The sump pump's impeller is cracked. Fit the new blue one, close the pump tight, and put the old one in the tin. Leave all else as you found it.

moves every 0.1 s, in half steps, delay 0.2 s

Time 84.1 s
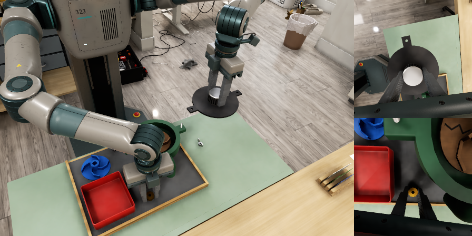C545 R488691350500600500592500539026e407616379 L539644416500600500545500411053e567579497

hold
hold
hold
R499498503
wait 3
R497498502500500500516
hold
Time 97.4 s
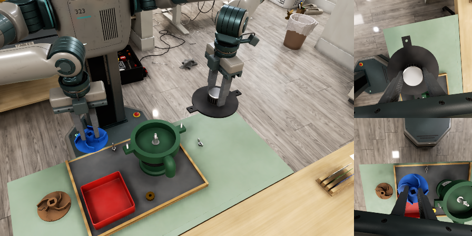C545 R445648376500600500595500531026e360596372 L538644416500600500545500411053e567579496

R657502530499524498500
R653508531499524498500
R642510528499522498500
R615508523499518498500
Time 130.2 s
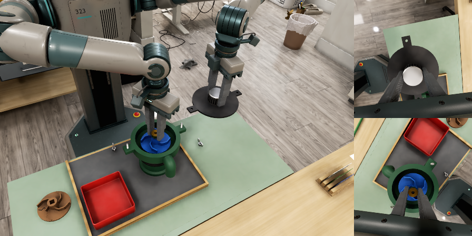C545 R491657384500600500420500560026e406576384 L539644416500600500545500411053e567579496

hold
hold
hold
R497498499500504500500
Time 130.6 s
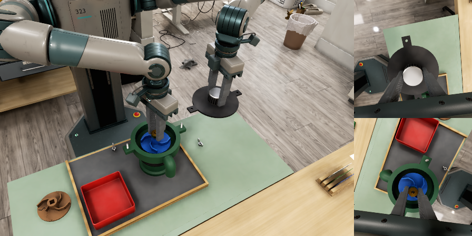C545 R491657384500600500430500571026e407576384 L539644416500600500545500411053e567579497

hold
R497498499500504500522
hold
hold
R497498502
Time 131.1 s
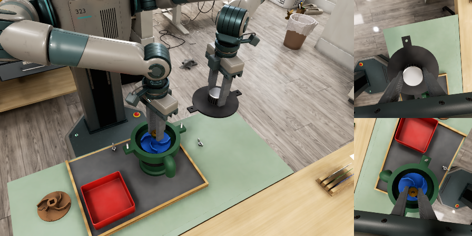C545 R491657384500600500431500572035e407576384 L539644416500600500545500411053e567579497

hold
R497488502
R497476502
R497458502
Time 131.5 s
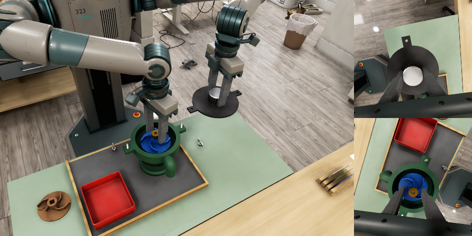C545 R491657384499600500432500573048e407575384 L539644416500600500545500411053e567579496

R497446502499498498500
R484452493499466498500 L484496493
R462470483500420500500 L464496479
R432488468500384500500 L436498459
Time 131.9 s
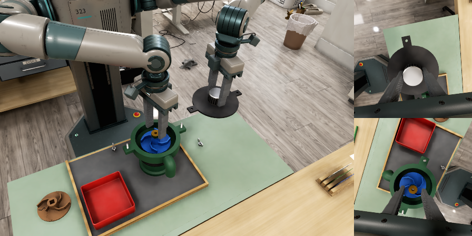C545 R491651384500600500431500572048e406573385 L539644416500600500545500411053e567579497

R404496455500366500500 L410498442
R383498443502364499500 L392498431
R374496440500364500500 L382496426
R371496439500366500500 L379496425
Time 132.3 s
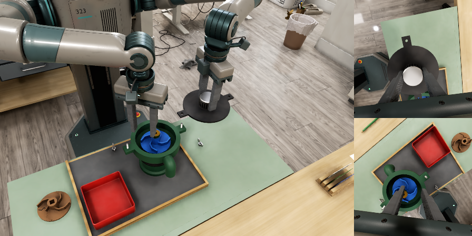C545 R480648379500600499402500518048e397574381 L528645409500600501545501411053e563578489

R372496441500368500500 L381498424
R375498441500372500500 L384498425
R381498445499372503500 L388500429
R389498449498372501500 L397500435
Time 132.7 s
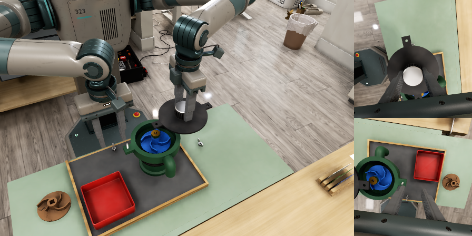C545 R459648369501600500417501444048e376580376 L509645396500600501545501411053e551576473

R414496460498370501500 L419510450
R440498473500368500500 L446520467
R469498486501394502500 L471522482
R488498495499436503500
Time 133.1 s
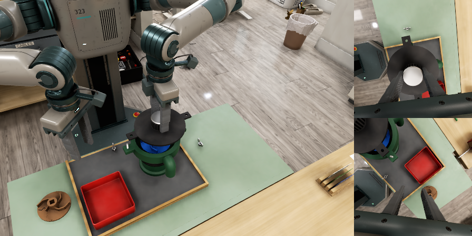C545 R441648360501600500476500403048e358586374 L492646386500600501545501411053e538577459

hold
hold
hold
R499498503500500500500
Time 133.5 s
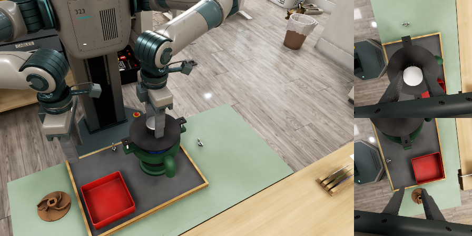C545 R439648359500600500513500401048e355588374 L490649384500600500545500411053e535578457

L500498504500502500500
hold
hold
hold
